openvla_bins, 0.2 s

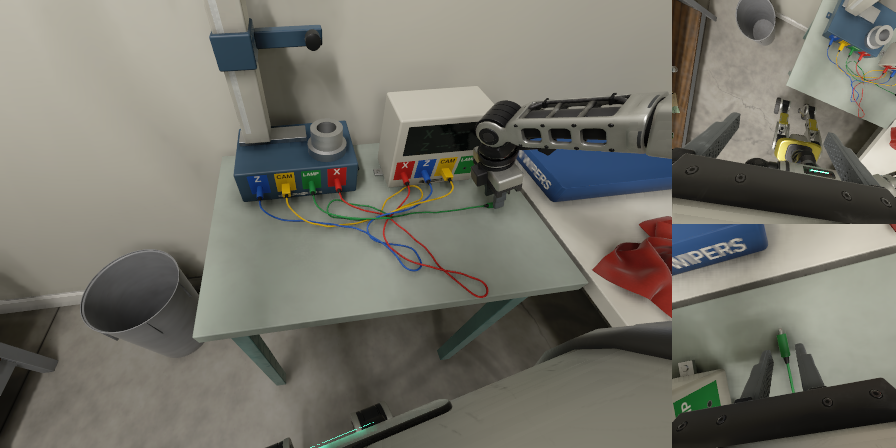R 363 -62 655, 37 53 76, 14 78 -61, 30. L -278 -189 31, 0 62 79, 95 -24 19, 110. Base. Head -18 52. Camera 515, 0 -62 -79

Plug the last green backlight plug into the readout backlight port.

132 134 137 128 128 128 70 128 128 128 128 128 128 255 128 128 128 128 128
